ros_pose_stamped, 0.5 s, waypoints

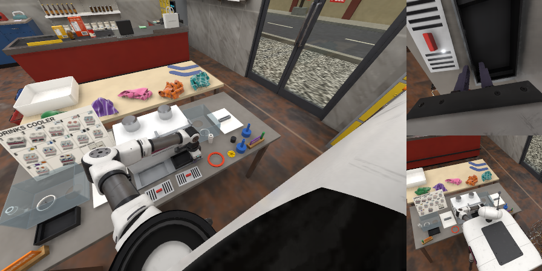R 651 -215 28, 1 1 -100, 100 1 1, 22. Base. Camera 238 -40 743, 58 -34 -74, -51 -86 0
pose: {position: {x: 0.6512, y: -0.2147, z: 0.0283}, orientation: {x: -0.705, y: -0.709, z: -0.004, w: 0.000}}
gripper: {position: 0.0224}
base: {forward: 0.0000, left: 0.0000, turn_left: 0.000}

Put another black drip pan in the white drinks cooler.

pose: {position: {x: 0.6510, y: -0.2112, z: 0.0555}, orientation: {x: -0.705, y: -0.709, z: -0.004, w: -0.001}}
gripper: {position: 0.0223}
